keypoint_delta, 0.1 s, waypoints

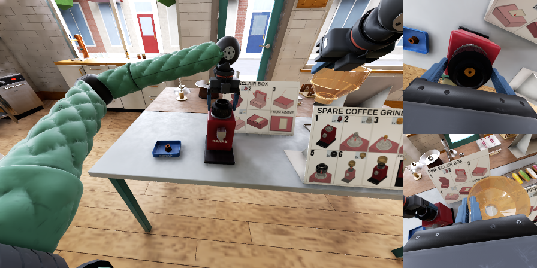R 334 81 416, 15 60 78, 98 0 -19, 7. L 88 258 538, 0 100 0, 100 0 3, 98. Camera 480, 0 60 80, 100 0 0

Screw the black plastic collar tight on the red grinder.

R501499500505501499492500501 L501500499454499591545499412
